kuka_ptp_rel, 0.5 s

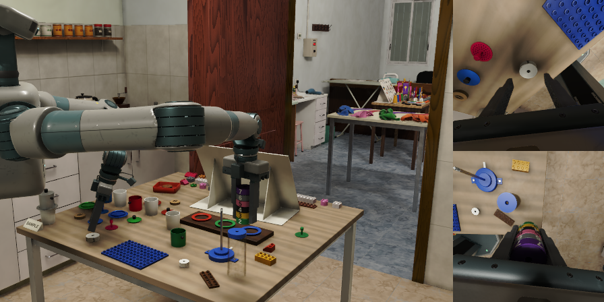R joints 101 48 -107 95 -84 81 -160, 638 -321 225, 0 0 -100, 43 -90 0, 47. L joints 80 43 -115 137 81 -76 83, 288 208 61, -33 7 -94, -20 -98 -1, 72. Torso joints 752. Base. Camera 81 -1469 710, 39 89 -23, 92 -40 1

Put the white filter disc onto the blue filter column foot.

R: GRIP(37.1)
L: PTP_REL {A1 0.12, A2 -0.25, A3 -0.21, A4 -0.10, A5 0.01, A6 0.21, A7 0.13}
